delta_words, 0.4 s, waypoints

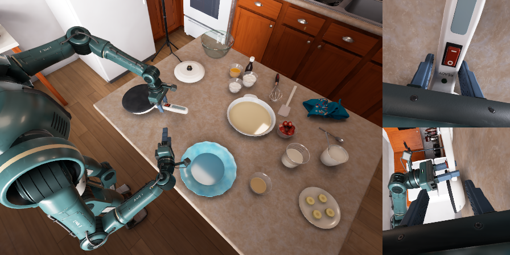R -110 721 409, -6 11 99, 12 99 -10, 60. L -146 768 607, 13 99 -5, -36 0 -93, 40. Base. Camera 811, 0 85 53, 100 0 0

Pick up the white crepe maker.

R left 1 down 5 away 7 L left 28 up 6 near 49 tipnear 1 cw 18 tipright 1 close 40 B500500500
